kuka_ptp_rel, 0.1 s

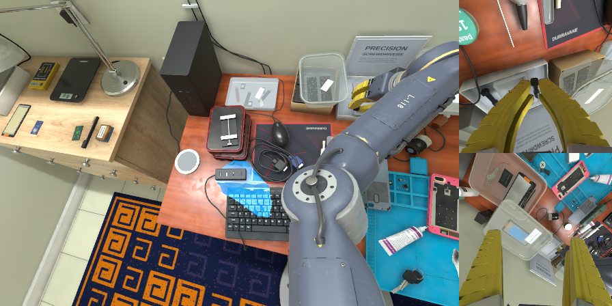R joints 88 62 -88 114 124 -110 79, 512 -364 289, 0 0 -100, -15 99 0, 110. L joints 58 -13 -78 54 61 -102 68, 667 -163 65, 40 13 -91, 45 83 32, 10. Camera 388 185 665, 38 9 -92, -24 -95 -19

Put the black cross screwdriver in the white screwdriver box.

R: PTP_REL {A1 0.03, A2 -0.03, A3 -0.02, A4 0.02, A5 0.01, A6 -0.02, A7 0.06}
L: PTP_REL {A1 -0.08, A2 -0.17, A3 -0.15, A4 -1.01, A5 -0.46, A6 1.14, A7 -0.76}
L: GRIP(0.0)
